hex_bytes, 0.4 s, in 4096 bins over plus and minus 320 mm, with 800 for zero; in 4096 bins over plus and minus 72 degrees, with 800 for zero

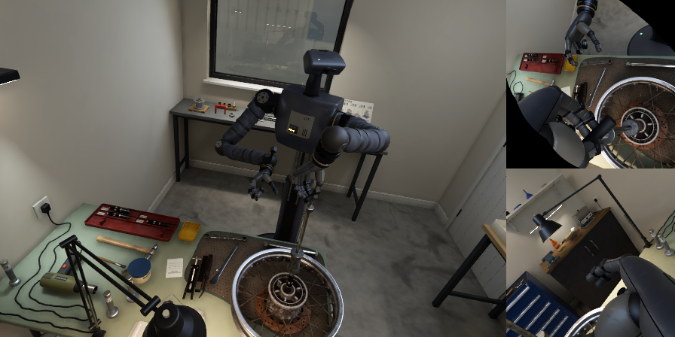R 131 715 919, 38 26 -89, -92 0 -39, 75, tips 15 2 124, 24 92 126, 6 92 125, -10 41 65, -22 39 59. L 248 539 711, 19 94 -29, 54 -35 -77, 10, tips 17 -37 124, 21 -63 126, 4 -61 125, -12 -57 121, -28 -58 109. Base. Camera 1157, 6 54 84, 99 -11 0

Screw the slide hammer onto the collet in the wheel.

800800800800800800390800800800800800800800800800800800800800800800800800800800800800CE080189D82C7FE78D81B7FF7B980E7FF7D98017FF7DE800800800800
